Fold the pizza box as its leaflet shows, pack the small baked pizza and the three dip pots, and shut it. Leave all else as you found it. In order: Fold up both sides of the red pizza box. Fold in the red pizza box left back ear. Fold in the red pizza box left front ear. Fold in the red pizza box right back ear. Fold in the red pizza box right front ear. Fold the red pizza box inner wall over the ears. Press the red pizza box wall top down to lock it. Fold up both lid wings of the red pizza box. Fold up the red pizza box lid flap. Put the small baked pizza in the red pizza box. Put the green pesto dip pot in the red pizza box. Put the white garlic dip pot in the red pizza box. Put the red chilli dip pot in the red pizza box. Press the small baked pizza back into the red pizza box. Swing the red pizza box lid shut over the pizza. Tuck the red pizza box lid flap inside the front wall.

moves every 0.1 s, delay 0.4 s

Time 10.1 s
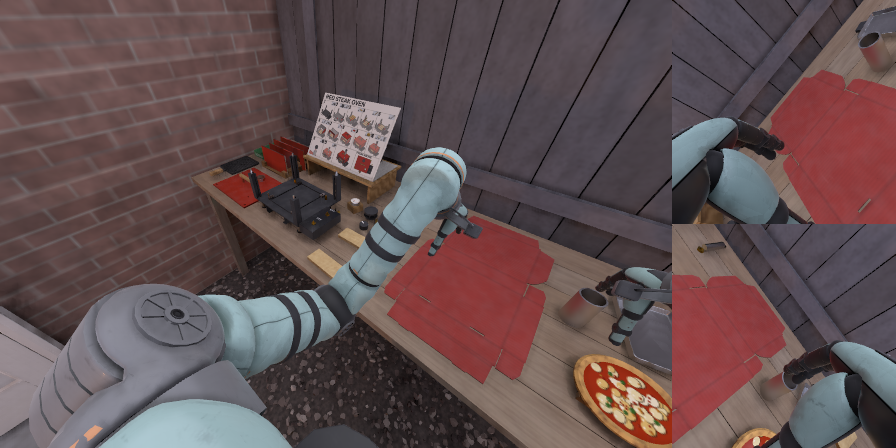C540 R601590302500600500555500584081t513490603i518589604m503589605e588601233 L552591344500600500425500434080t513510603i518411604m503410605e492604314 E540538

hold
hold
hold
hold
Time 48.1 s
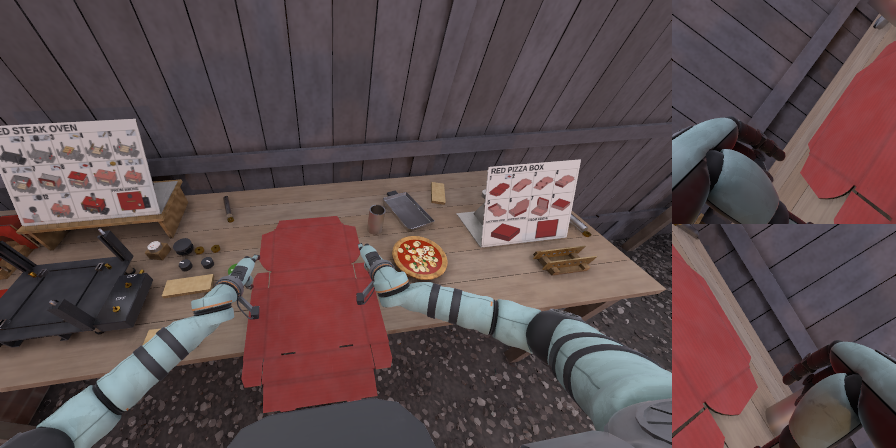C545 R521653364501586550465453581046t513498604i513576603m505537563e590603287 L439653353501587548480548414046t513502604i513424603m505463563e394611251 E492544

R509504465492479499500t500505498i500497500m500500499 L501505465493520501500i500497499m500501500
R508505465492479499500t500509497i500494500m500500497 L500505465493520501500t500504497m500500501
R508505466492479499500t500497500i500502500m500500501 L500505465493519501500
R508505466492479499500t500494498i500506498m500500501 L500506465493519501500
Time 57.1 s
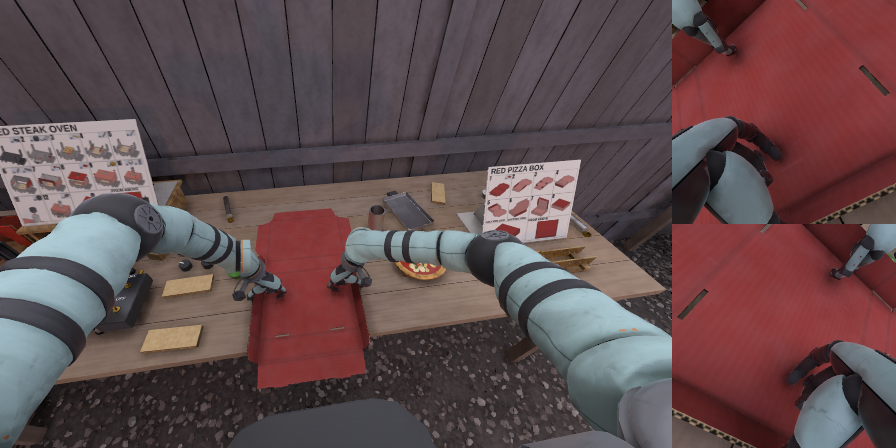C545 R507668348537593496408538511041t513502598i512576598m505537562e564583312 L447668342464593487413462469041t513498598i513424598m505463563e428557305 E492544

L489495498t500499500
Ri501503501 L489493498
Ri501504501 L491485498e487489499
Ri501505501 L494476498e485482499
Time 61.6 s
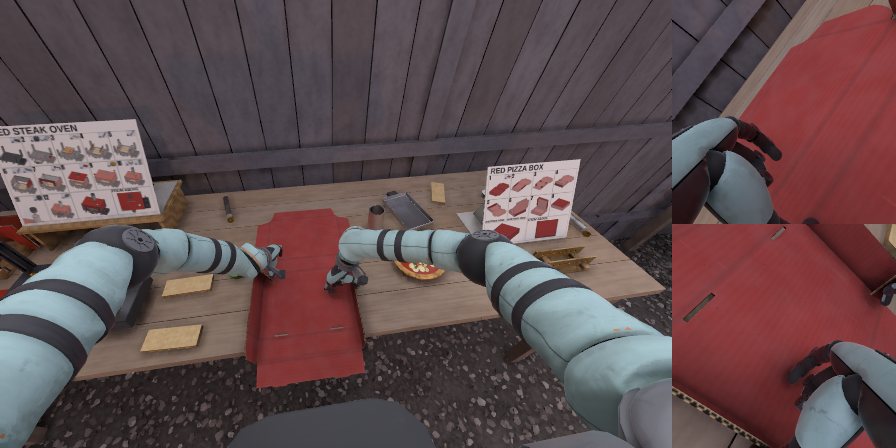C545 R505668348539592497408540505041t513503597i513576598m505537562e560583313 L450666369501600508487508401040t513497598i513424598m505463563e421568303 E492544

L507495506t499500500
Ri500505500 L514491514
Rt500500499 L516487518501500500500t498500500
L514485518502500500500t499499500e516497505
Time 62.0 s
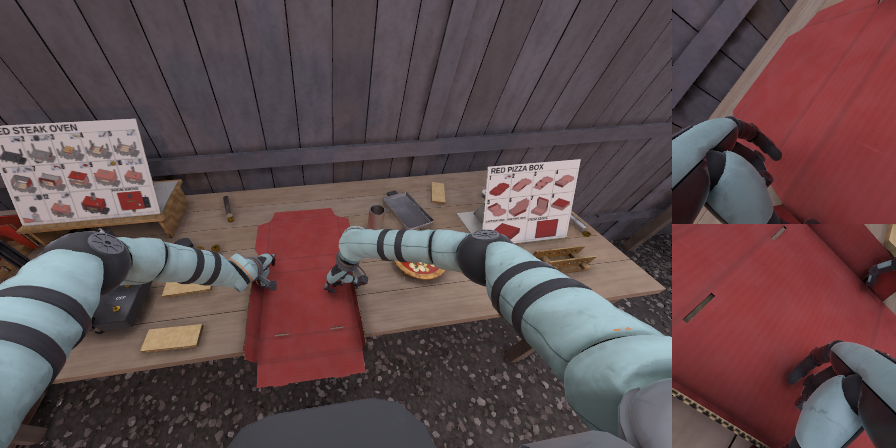C545 R505668348540592497408540505041t513503598i512576598m505537562e561583313 L446668363501600507487507401041t514498597i513424598m505463563e414569301 E492544

L511482519503500500500e511497503
L507478519504500500500e509493503
Rt500501500 L505471516504500500500e505484504
L504466511504500499500e499478504
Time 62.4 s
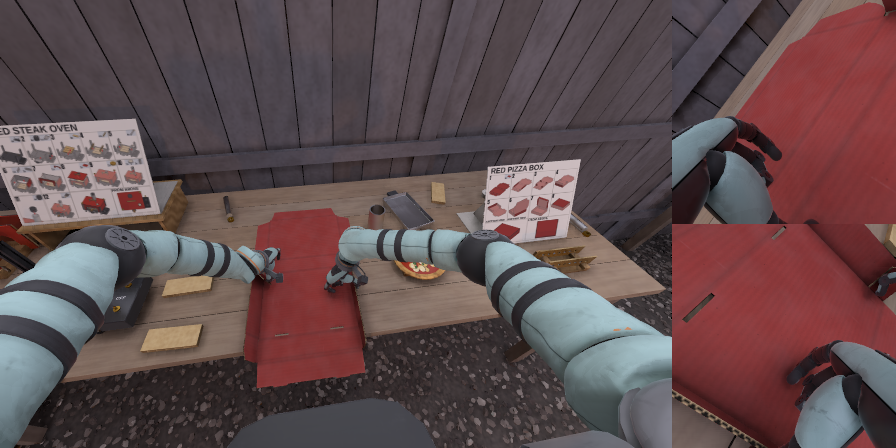C545 R505668348540592497408540505041t513503598i513576598m505537562e560583313 L451665368502600507487508401041t513498597i513424598m505463563e419567303 E492544

Ri500505501 L503476505e498484502
L501490501
Rt500501500
hold
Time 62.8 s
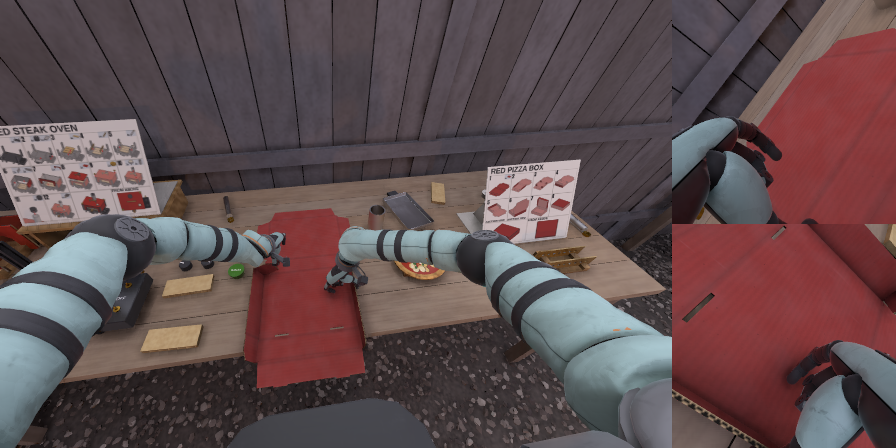C545 R505668348540592497408540505041t513502597i513576598m505537562e560583313 L454656377502599512487512402040t513497597i513424598m505463563e423563304 E492544

hold
Ri500504500
L498500490500504501500
L494501470499510501500
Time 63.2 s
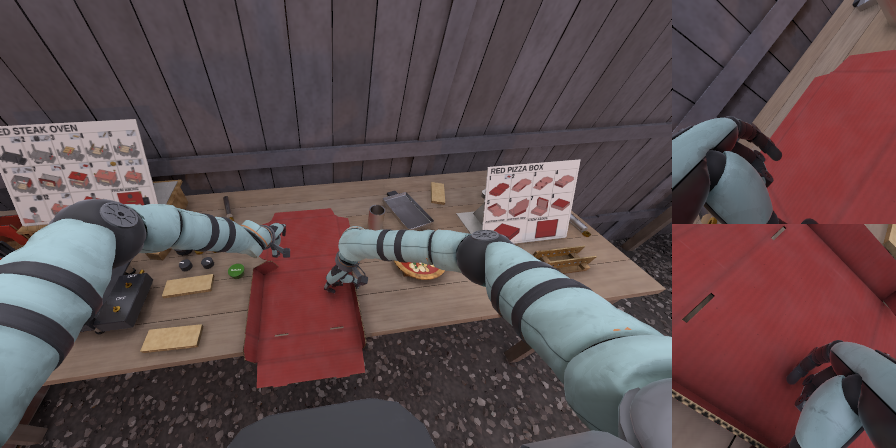C545 R505668348540592497408540505041t513503598i513576599m505537562e560583313 L455650378503599514487515402040t512497597i513424598m505463563e422558305 E492544

Rt500501499 L492502455499515500500
L492502450500517499500
L492502449499518500500e461500482
Rt500501500 L493502449499518500500e467498482
L493503450498518500500e468501480
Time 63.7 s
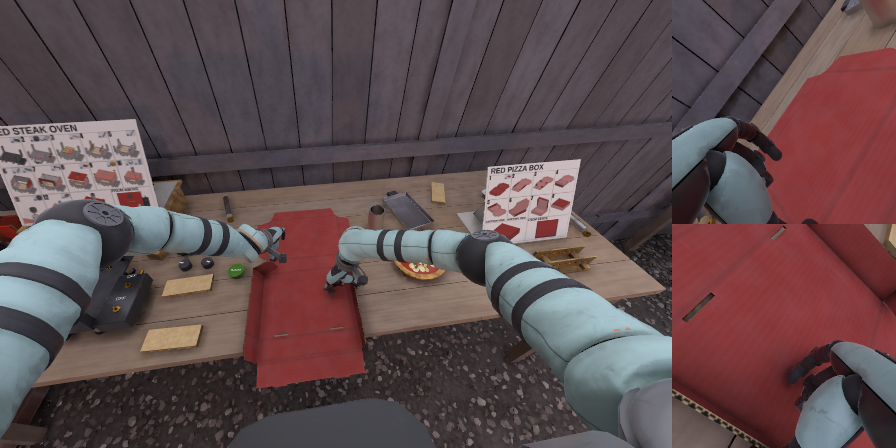C545 R504668348539592497408539505041t513503598i513576598m505537562e560583313 L454650372502599514480514403040t512497597i513424598m505463563e416557303 E492544

Ri500504501 L493503450498518500500e469502478
L493503449499517500500e472501478
L493502449499517500500
L493503450498518500500
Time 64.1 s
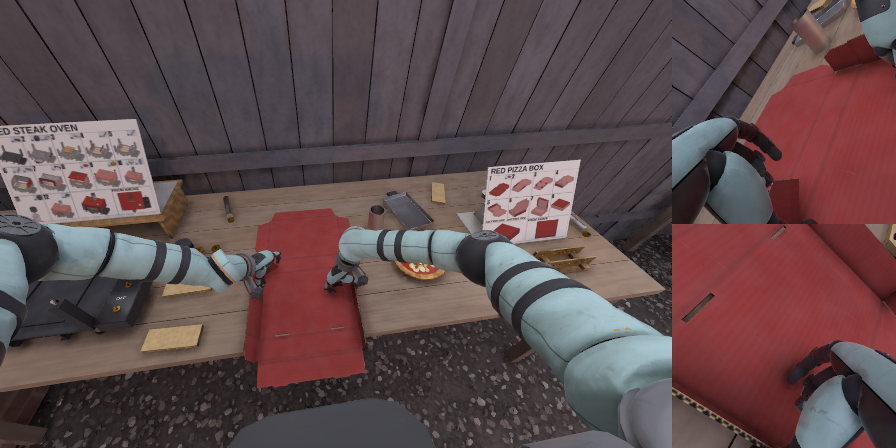C545 R505668348540592497408540505041t513503597i513576598m505537562e561584313 L451652351505599513456514411040t512497597i513424598m505463563e398557296 E492544

L493503450498518500500
Rt500501500 L494507456498516500500
L496517469499511500500
L499525482499506500500
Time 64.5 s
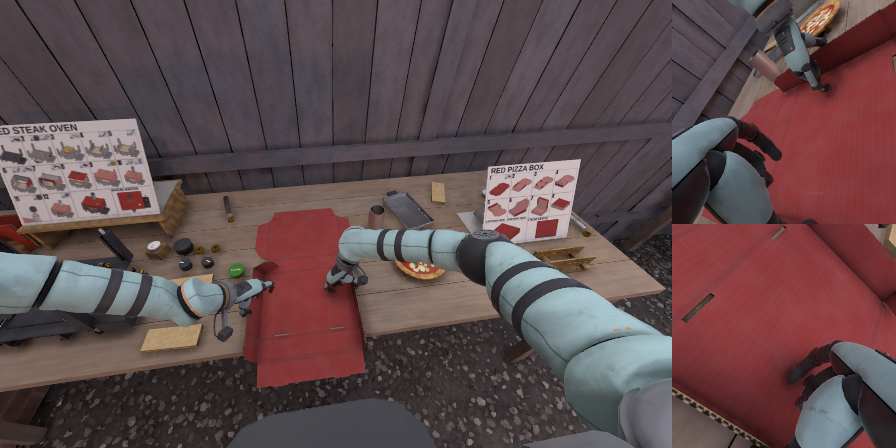C545 R505668348540592497408540505040t513503597i513576598m505537562e561583313 L448653329507599510434513426040t512497597i513424598m505463563e385557286 E492544

Ri500504500 L503529493
L507527499500499500500
L509518500500494500500e510518505
L509509501500489500500
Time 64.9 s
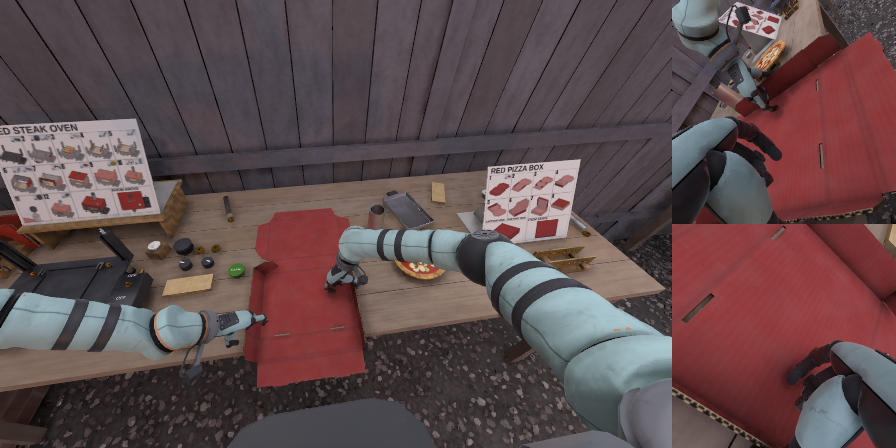C545 R505668349540592497408540505040t513503597i513576599m505537562e561583313 L445657311509599507419511442040t513497597i513424598m505463563e377561277 E492544

L509503501500485500500
L509499501500482500500
L511495503500481500500
L515492507500481501500
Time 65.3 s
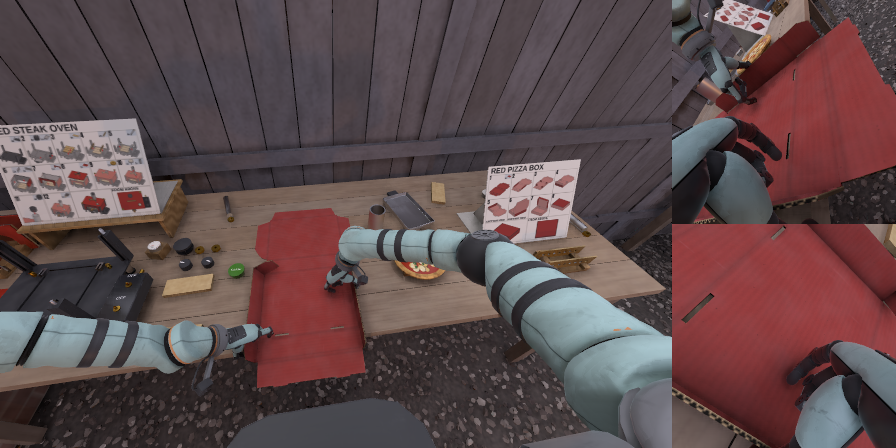C545 R505668349540592497408540505040t513503597i513575598m505537562e561583313 L447669309509599506420511441040t513497597i513424598m505463563e380572276 E492544

Rt501500500 L517490513500481501500t501500501
L515489519501481500500e515506512
L511489524501481500500
L504492527500481501500
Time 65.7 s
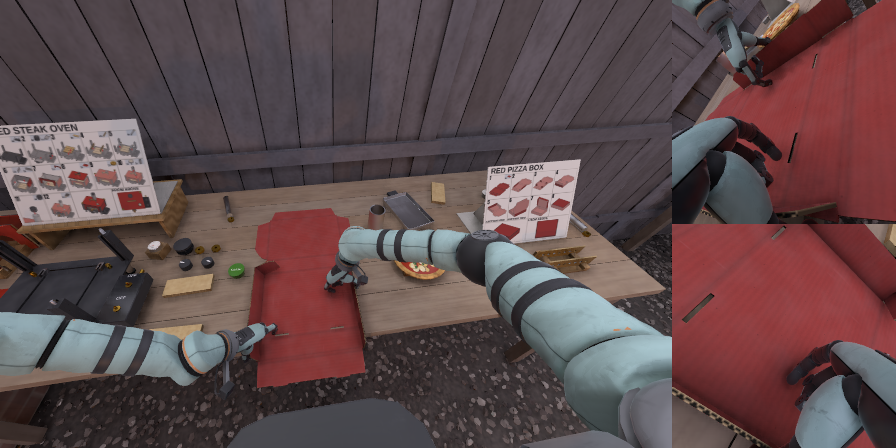C545 R505668349540592497408540505040t513503597i512576598m505537562e561583313 L451669311508599508438511422040t512497597i513424598m505463563e383575278 E492544

L497496529500481501500
L490499528501482500500
L483502525501482500500e506505502
L479505520500484500500t499499499e504504501
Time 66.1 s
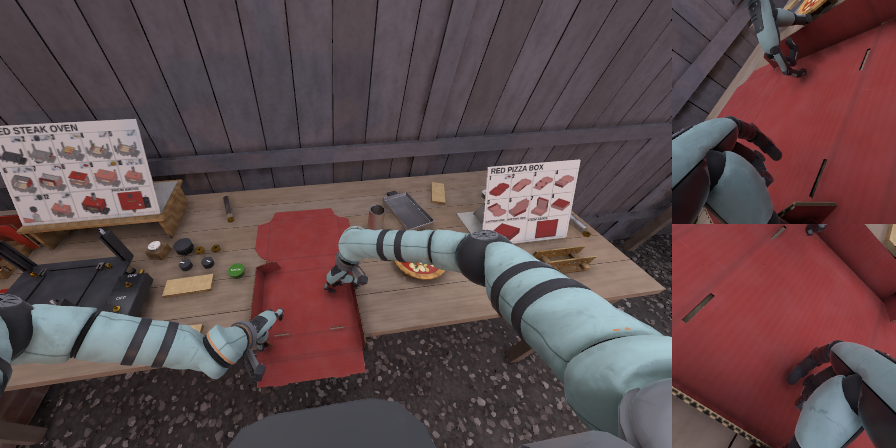C545 R505668349540592497408540505041t513503597i513576598m505537562e560583313 L457665319505599510463511408041t513498598i513424598m505463563e389578283 E492544

L480506513500489500500e500504498
Rt499500500 L484505507501493501500e499503498
hold
L504497498500502500500t499500500
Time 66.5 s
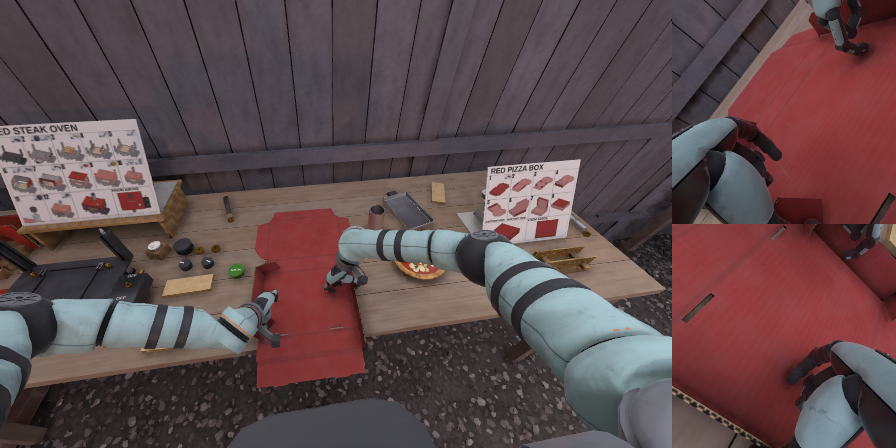C545 R505668349540592497408540505041t513503597i513576598m505537562e560583313 L453665331502599510491510401041t514497598i513424598m505463563e392581284 E492544

Ri501504500 L515492492500508500500
L521488488500511500500t499500500
L522486485500512500500
Rt500501500i500504501 L520485483500513500500
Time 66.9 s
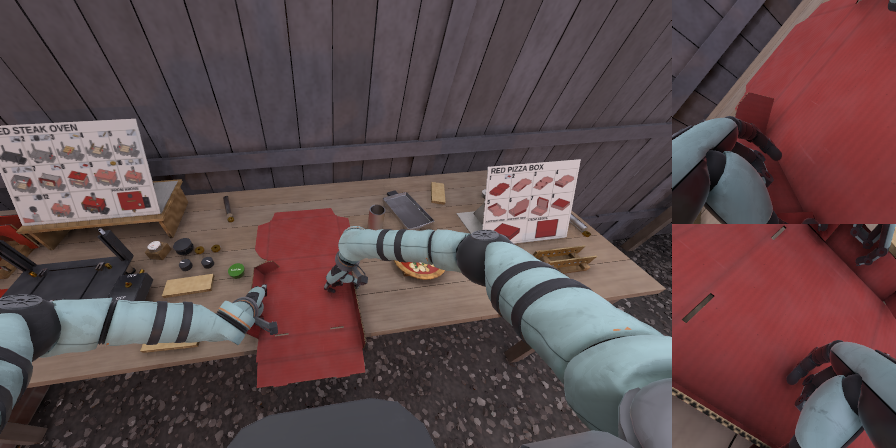C545 R505668348540592497408540505041t512503598i513576598m505537562e560583313 L446668335500599511503511401040t513497597i513424598m505463563e392581284 E492544

L517482480500513500500e497487504
L514475481500512500500e495482504
L512466485500509500500t501500500e493477504
L508468490500505500500e495479504
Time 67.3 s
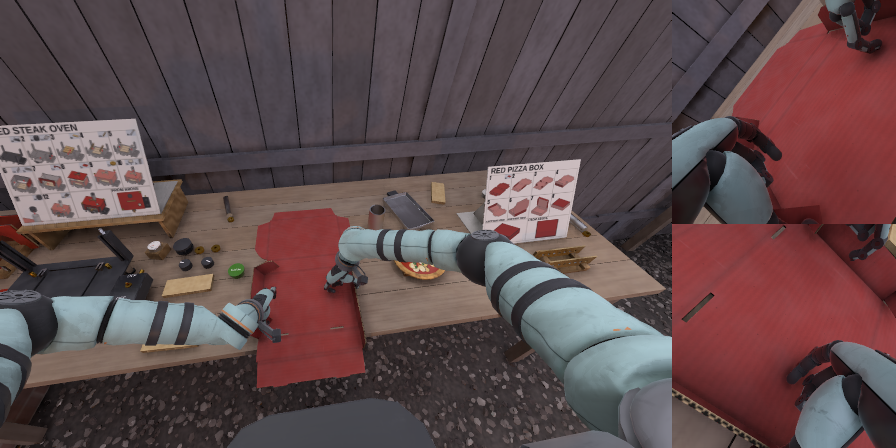C545 R505668348540592497408540505041t512503598i513576598m505537562e560583313 L454663330502599510488510401040t512497597i513424598m505463563e392580285 E492544

Rt501501500 L504483495
L501495498499501500500
hold
Ri500503501
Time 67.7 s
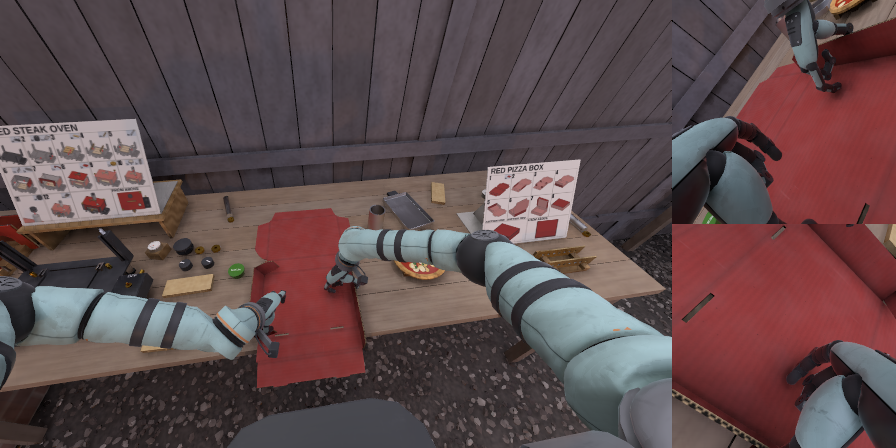C545 R505668349540592497408540505041t512503598i513576598m505537562e560583313 L460653323503599511471511405040t512497597i513424598m505463563e390572286 E492544

Le497508494
L501499500e491524482
Le489535473
Le491539468
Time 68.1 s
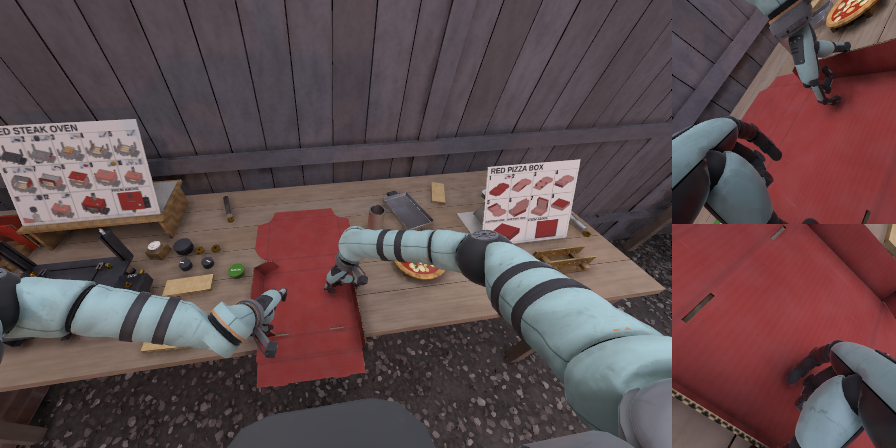C545 R505668349540592497408540505041t513503598i513576598m505537562e560583313 L461649321503599510469510405040t513497597i513424598m505463563e389569287 E492544

Ri500504500 Le495539467
Le500540466
Le505541464
Rt500500499 Le510540464
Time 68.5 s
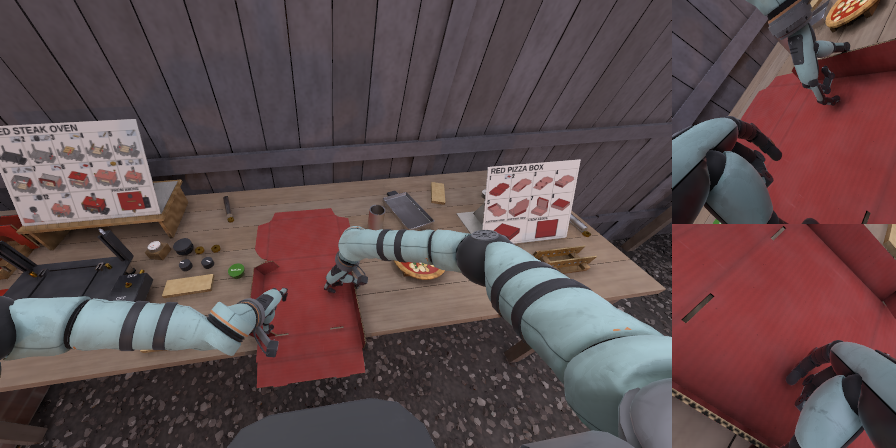C545 R505668349540592497408540505040t513503598i513575599m505537562e560583313 L462649322503600509469510405040t513497597i513424598m505463563e386578280 E492544

Le516539464
L496501503499505502500e510520481
L489503510495514506500e495490509
Rt500501500 L486505514493520508500
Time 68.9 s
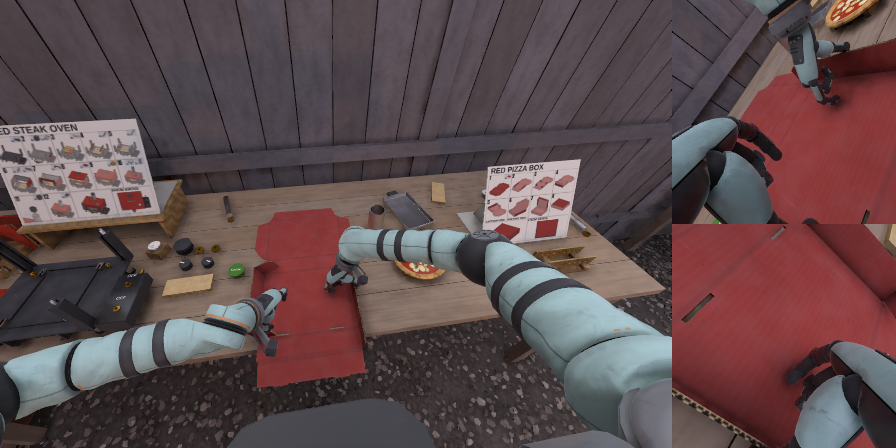C545 R505668349540592497408540505040t513503598i513576598m505537562e560583313 L462648322503600509469510405040t513497597i513424598m505463563e385595265 E492544

Ri501503500 L485504516492521508500
L485503516491521509500
L485503515491521509500
L485503515491521508500
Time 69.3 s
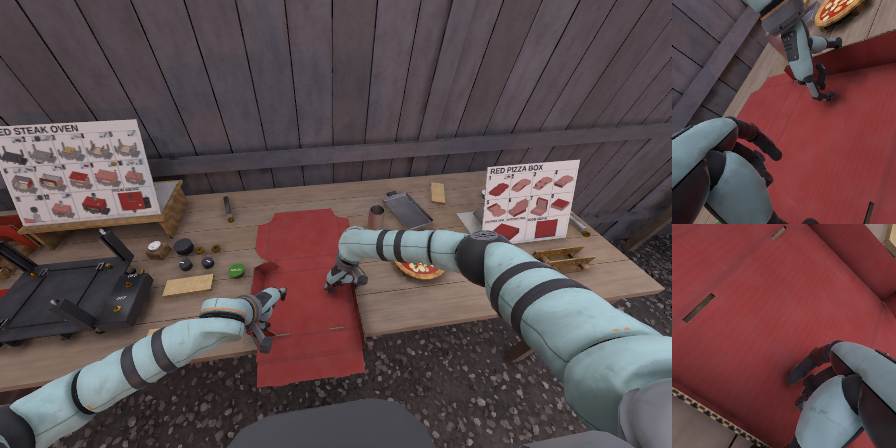C545 R505668349540592498408540505041t513503597i512576598m505537562e560584314 L459650324500600505459505409040t513497597i513424598m505463563e388603259 E492544

L486503514492521508500
L486504514492521509500
L485504515491521509500
Rt500501501 L487505514492520508500
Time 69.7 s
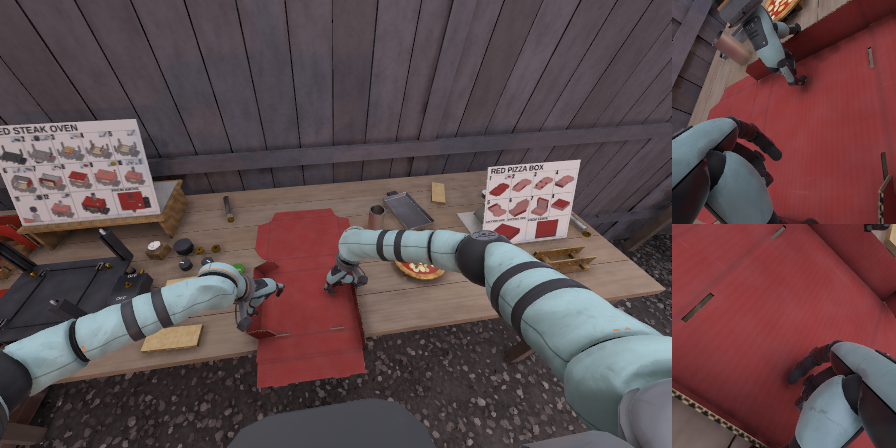C545 R505668348540592497408540505041t513503597i513576598m505537562e560583313 L452652330486599495433487427040t513497597i513424598m505463563e386590271 E492544

Ri500503501 L488507512493519507500
L493514509495513506500
L502524504498506503500
L510524501
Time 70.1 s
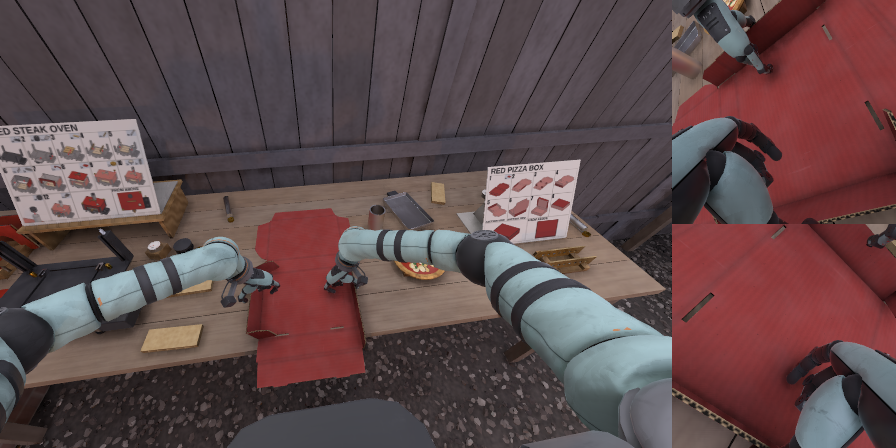C545 R505668348540592497408540505041t513503597i513576598m505537562e560583313 L445655337471595489416469455040t513497597i513424598m505463563e391583282 E492544

L515516501
L516509501
Ri500504501 L515507500
R505500499t500502499 L510504500
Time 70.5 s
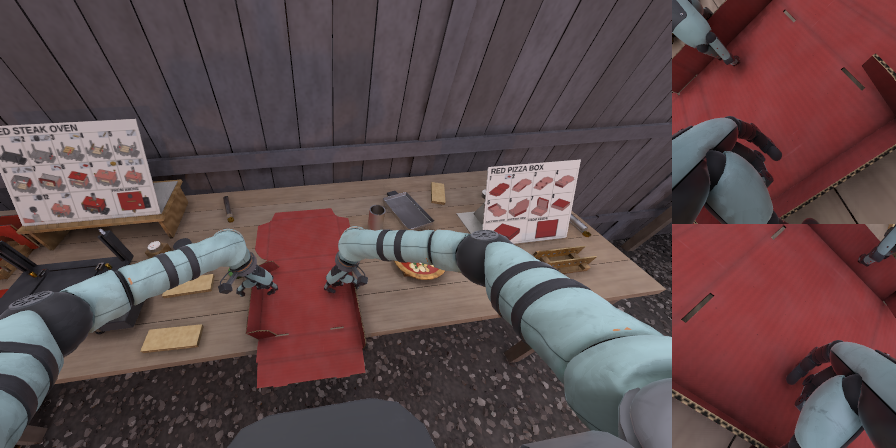C545 R505668348540592497408540505041t513503598i513575598m505537562e560583313 L442662341462592488412460475040t513497597i513424598m505463563e400585287 E492544

R511497500
R513491501
R512482501t500499500i499500500 Lt500499500i500497500
R509473500i500497499 Lt499499500
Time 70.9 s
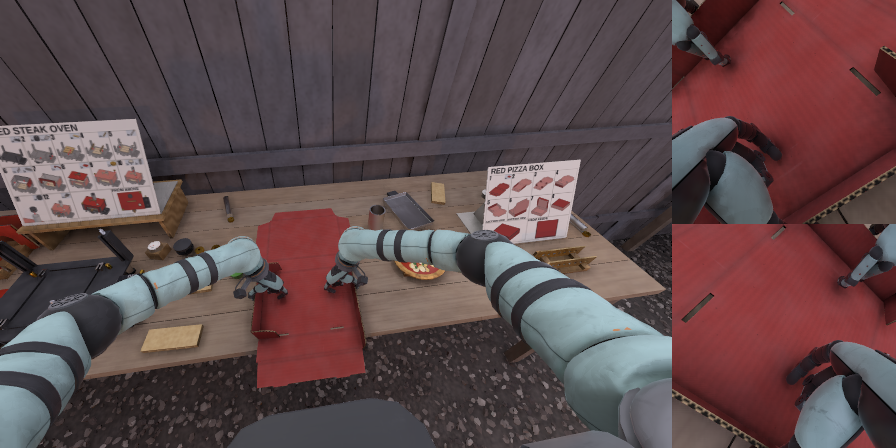C545 R505668348540592497408540505041t513503598i513575598m505537562e560583313 L448668342461592489412460475040t513497597i513425598m505463563e406589288 E492544

R506465500 Li499496500
R503471500i500497499e508480506 Li499496500
R501486499 Li499495500
Ri500499500
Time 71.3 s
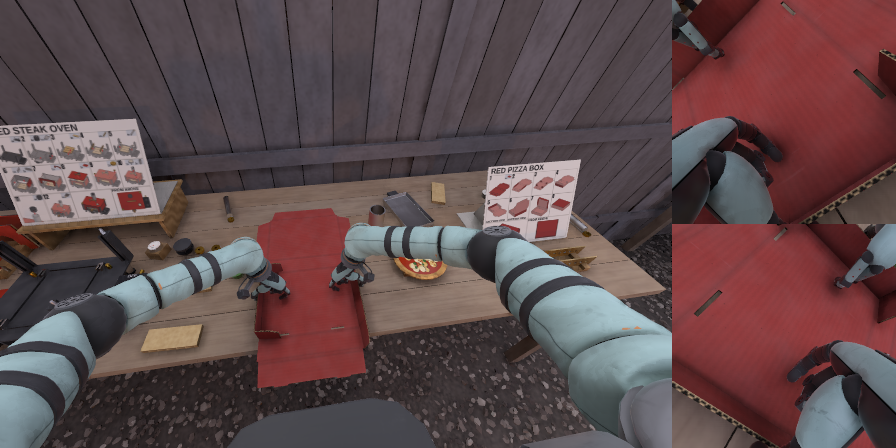C545 R509664349540592498409540505041t513504597i513579599m505537562e566580313 L449668342462592489412460475040t513497597i513427598m505463563e407589288 E492544

L500500499t500499501
Li500495501
hold
hold
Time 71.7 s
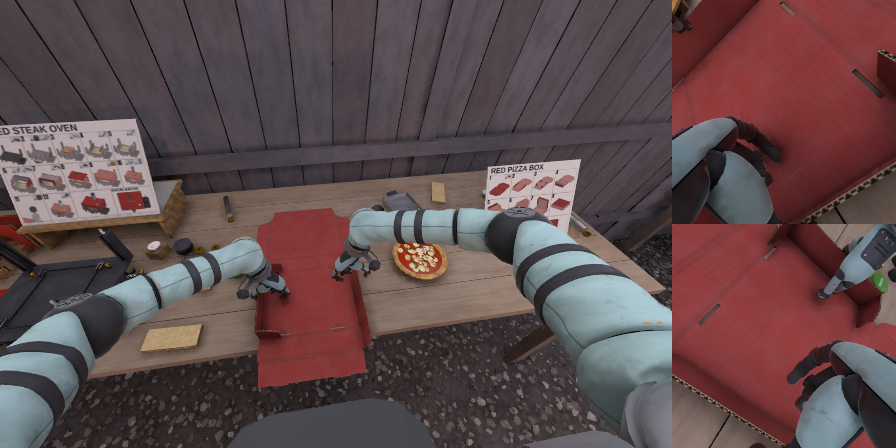C545 R511653349540591498409540505041t513503597i512576598m505537562e570573316 L449668342462592489412460474040t512497597i512426598m505463563e407589288 E492544

R501499510503508504500
R502498522507516509500 Lt501499499i500494500
R503498525508518510500
R503498525508519510500 Li500493500
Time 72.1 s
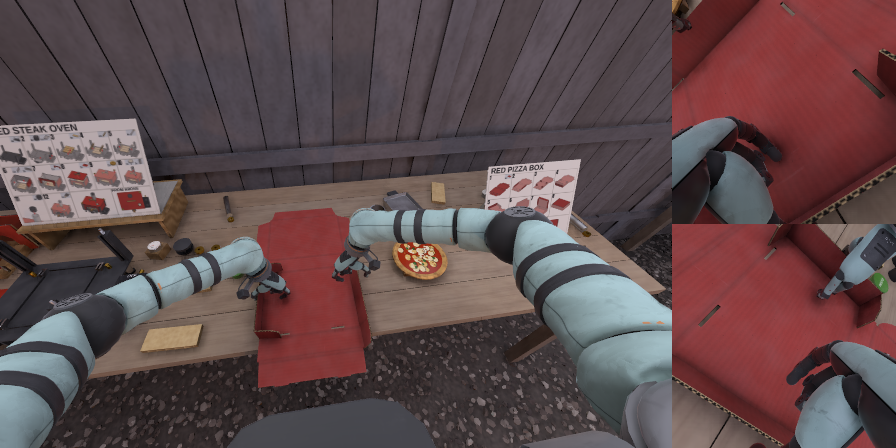C545 R511653349540591497409541505040t513503597i513575598m505537562e570573316 L449668342462592489412460474040t512498598i513426598m505463563e407589288 E492544

R503498525508519511500 Lt500498500
R503498524508519511500
R502498525508519511500
R502499525508519511500
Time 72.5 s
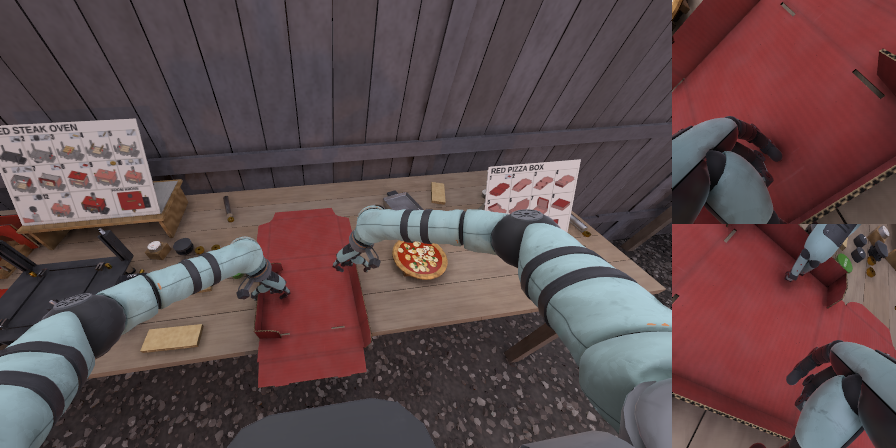C545 R511653357531595498408530525040t513503597i513575598m505537562e573574315 L449668342462592489412460474040t513497598i513426598m505463563e407589288 E492544

R503499524508519510500 Li500493500
R503498524508519510500
R502498524509519511500 Lt501500499
R502499524509520511500
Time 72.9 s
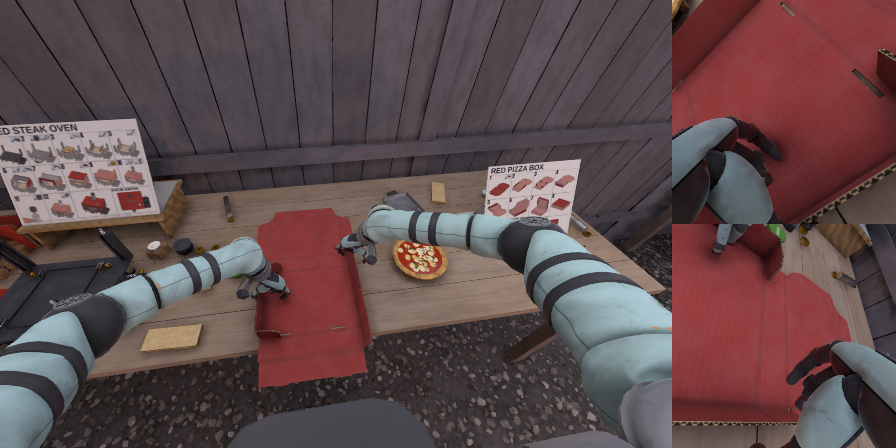C545 R511653368515599502416512554040t513503597i513575598m505537562e576576313 L449668342462592489412461474040t513496598i513425598m505463563e407589288 E492544

R501499524508519510500 Li499493500
R502500524508519510500
R502505520508516509500
R501513515506512506500
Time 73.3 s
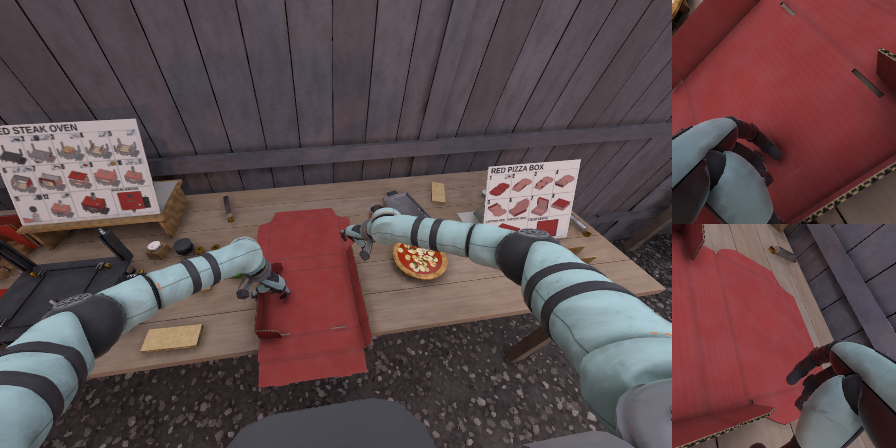C545 R512653379502599511435493576040t513503597i513575598m505537562e576582310 L449668342462592489412461474040t513496598i513424598m505463563e407589288 E492544

R500523508504507503500 Lt499500500
R498530502
R491527501501501500500
R483519501
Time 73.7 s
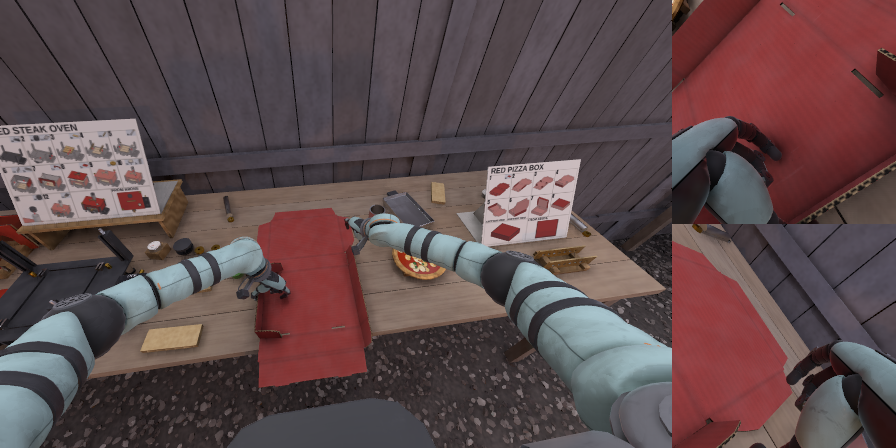C545 R512654390491597522459476588040t513503597i513575598m505537562e571591307 L449668342462592489412461474040t513497597i513424598m505463563e407589288 E492544

R477506499 Lt500500501
R475495495
R476492489498500499500
R479493483494500498500 Lt500499500
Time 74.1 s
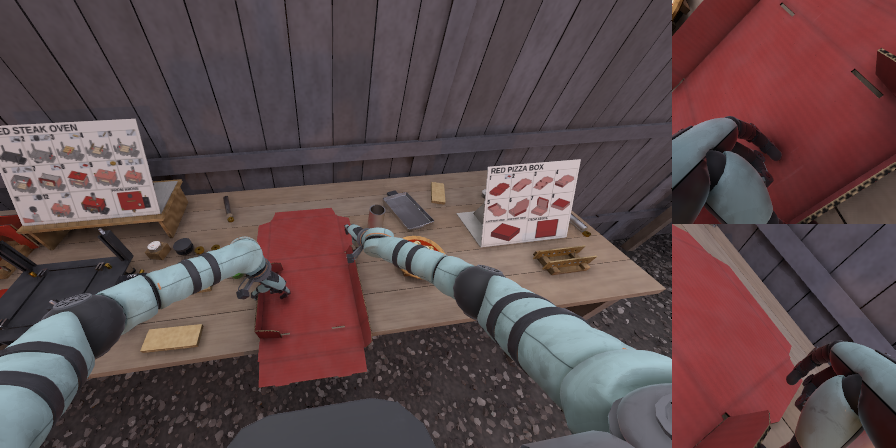C545 R510665392490596525466473590040t513503597i513575598m505537562e558597305 L449668342462592489412461474040t513497597i513424598m505463563e406589288 E492544

R485494479491500496500t502500500
R490497475490500496500e507498501
R498500473491500496500t502499500e513501499
R506501473492500497500
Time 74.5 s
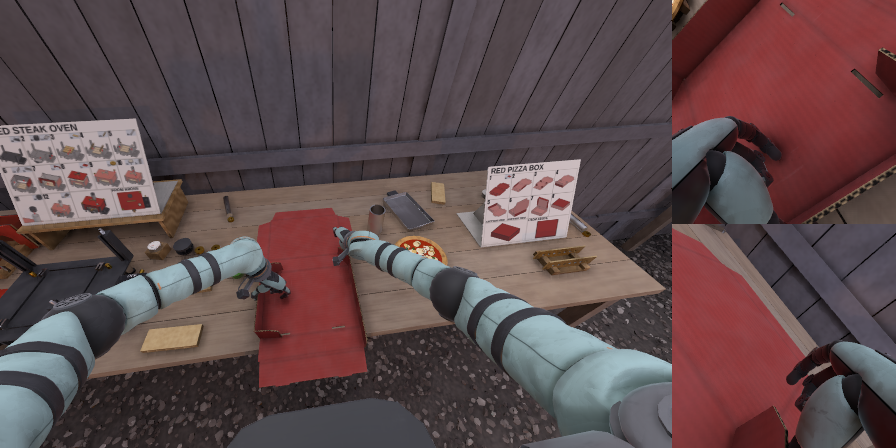C545 R500666391491597524466474590040t511503597i513575598m505537562e550598304 L449668342462592489412461474041t512498598i513424598m505463563e407589288 E492544

R512503476
R517504479498500499500t500498500
R518504485
R516504491 Li500494500
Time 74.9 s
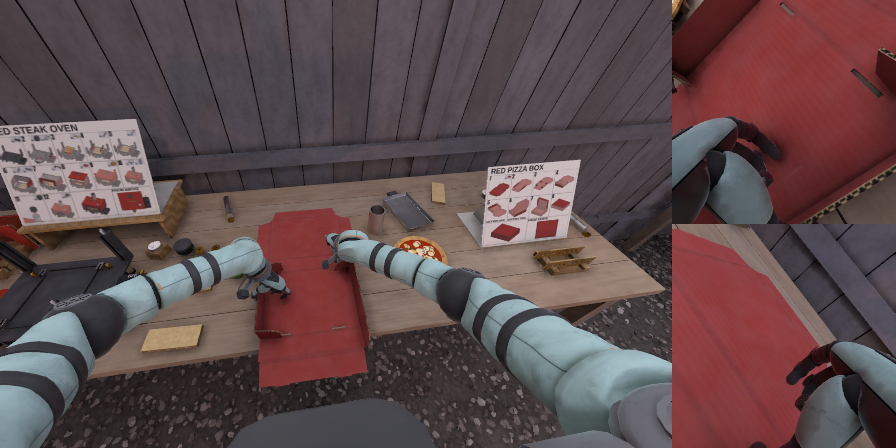C545 R496666380496599511465488593040t513504598i513575598m505537562e554598304 L449668342462592489412461475041t513497598i513424598m505463563e407589288 E492544

R509503496
R501500500 Lt501499499
R491495505
R482490510 Li500495501
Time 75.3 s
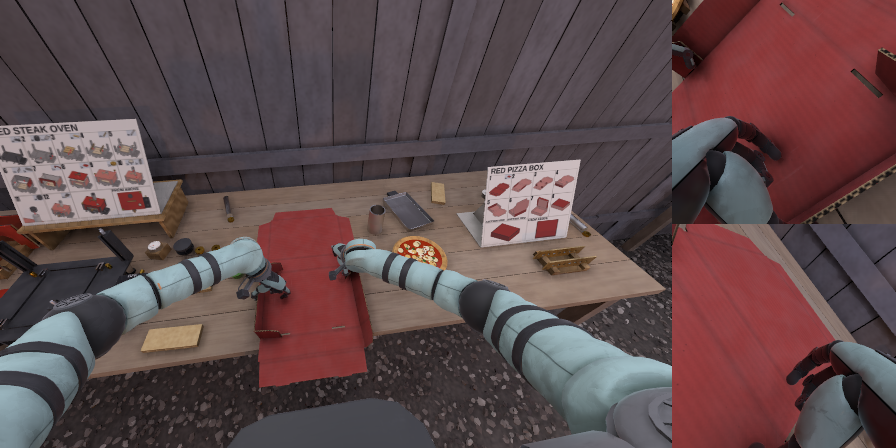C545 R502667371498600507465493593041t513503598i513575598m505537562e564602300 L449668342462592489412461474041t512497598i513424598m505463563e407589288 E492544

R480487513501500501500t499501500
R482485515502500501500 Lt500499500
R486482516503500501500
R489478516504500501500
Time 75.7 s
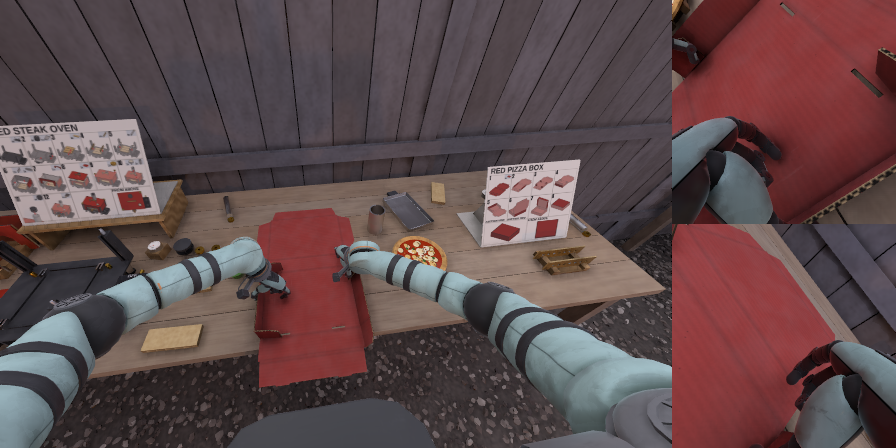C545 R502668371498600506465493593041t513502598i513575598m505537562e564602300 L449668342462592489412461474040t513497597i513424598m505463563e407589288 E492544

R491470514504500502500
R493465510503500502500e502487509
R497477504502500501500e503491507 Lt499500500i499495500
hold
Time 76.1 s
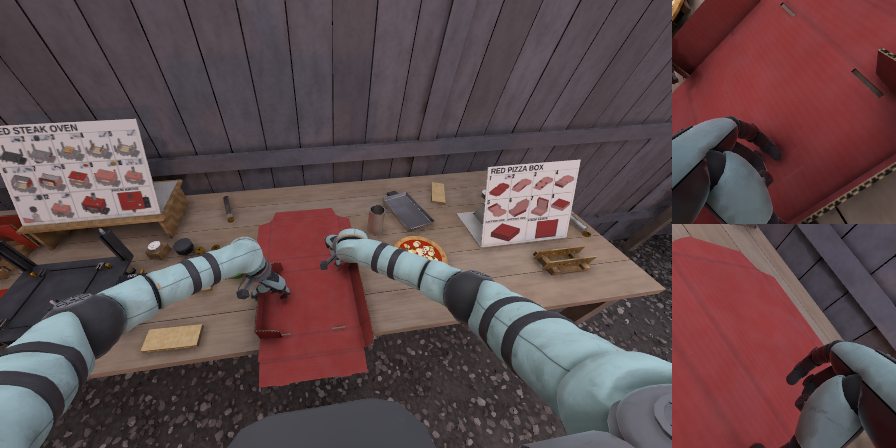C545 R494662378497600509465491593040t513503598i513575598m505537562e556598304 L449668342462592489412461474040t513497597i513424599m505463563e407589288 E492544

hold
hold
hold
hold
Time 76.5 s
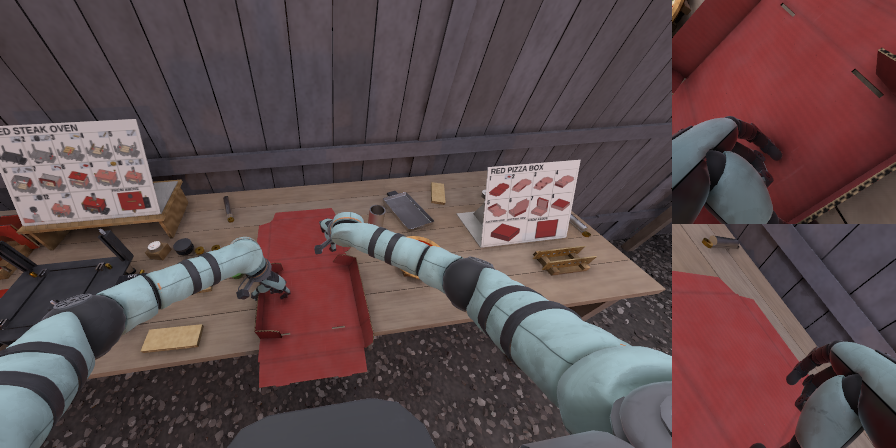C545 R491650383495599513465486593040t512503598i513575598m505537562e556594307 L449668342462592489412461474040t513497597i513424599m505463563e407589288 E492544

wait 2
R509500480500493500500
R517501460500485499500 Lt501500500
R521502453499483499500 Li500494500
R521503453499483500500
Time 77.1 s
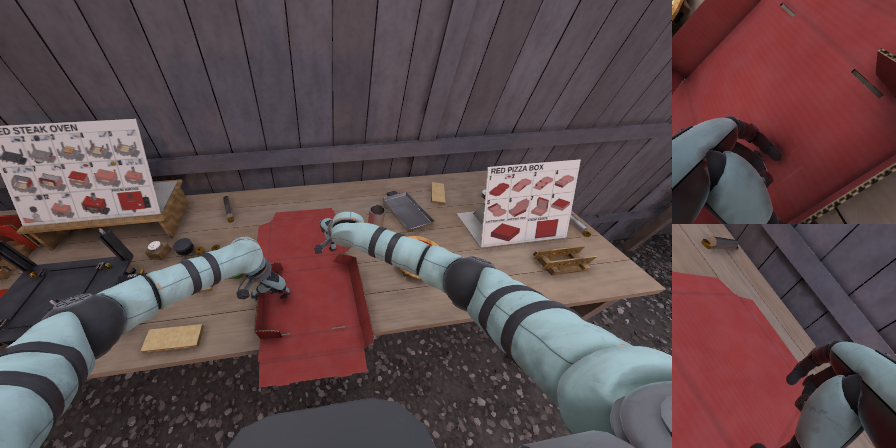C545 R491650383495599513465486593040t512503598i513575598m505537562e556594307 L449668342462592489412461474040t512497597i512424599m505463563e407589288 E492544

R520503453499482500500 Lt500499500
R519502453498482499500e540489490
R519503453498482499500
R520503453498482500500
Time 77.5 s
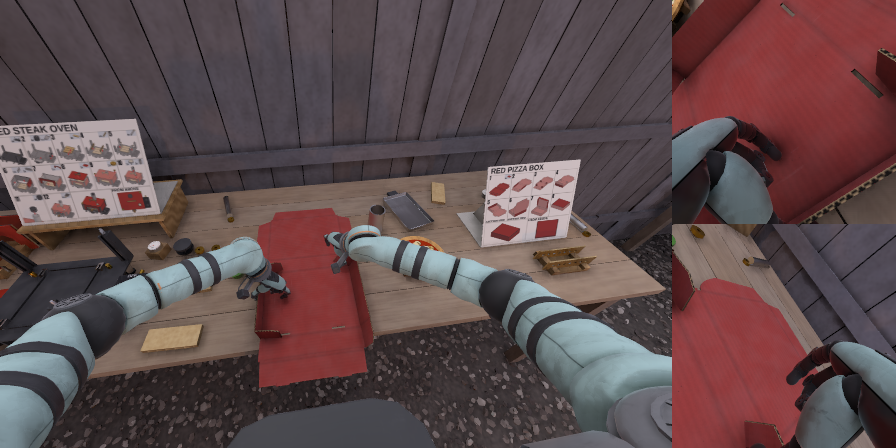C545 R498651367493599512447486584040t512503598i513575598m505537562e571597303 L449668342462592489412461474041t513497597i513424598m505463563e407589288 E492544

R520502453498482500500
R519502453498482499500
R519503453498482499500
R519505455499483499500
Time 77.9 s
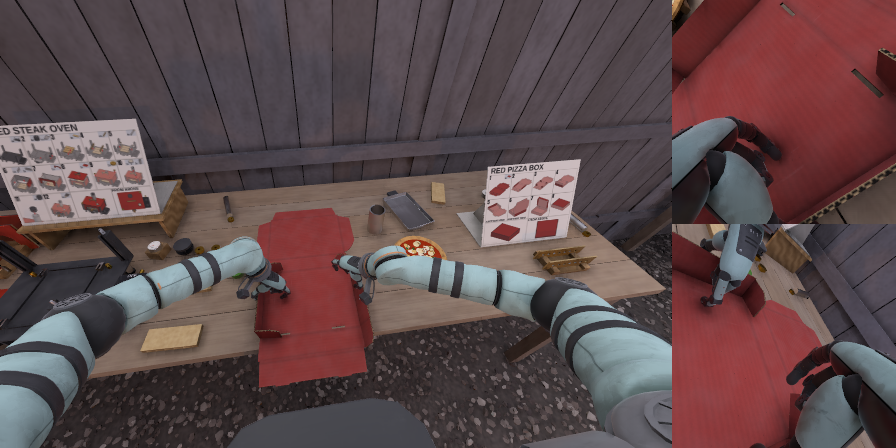C545 R506652346491599510426487567040t512503598i513575598m505537562e589594296 L449668342462592489412461474040t513497598i513424598m505463563e407589288 E492544

R514512466499488500500
R508521479498492500500 Li499495500
R501527489
R495529495
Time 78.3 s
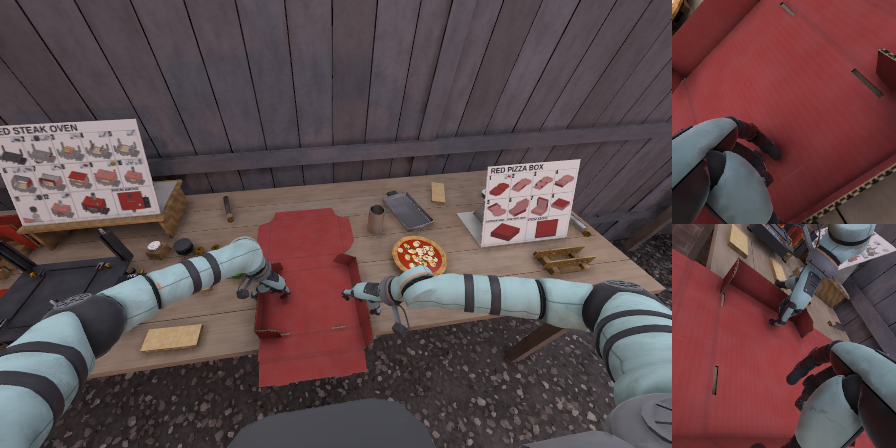C545 R514654326490599506411489545040t512503598i513575598m505537562e602588291 L449668342462592489412461474040t513497598i513424598m505463563e407589289 E492544

R492522498500504500500
R491512498500509500500
R492505498501514500500
R494501499501517500500
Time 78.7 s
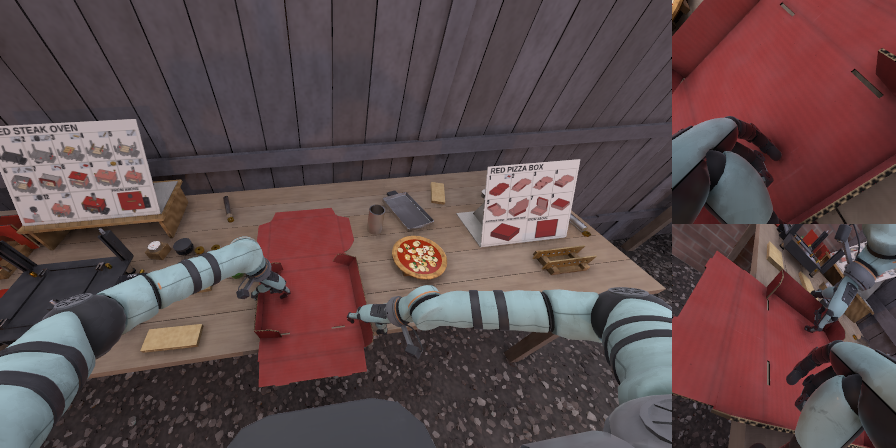C545 R516664318490599503407490536040t512503598i513575598m505537562e604588288 L449668342462592489412461474040t513497598i513424598m505463563e407589289 E492544

R491497500501519500500
R485494502501519500500 Li500495500
R482491507500520499500t501500500
R480488512500520499500
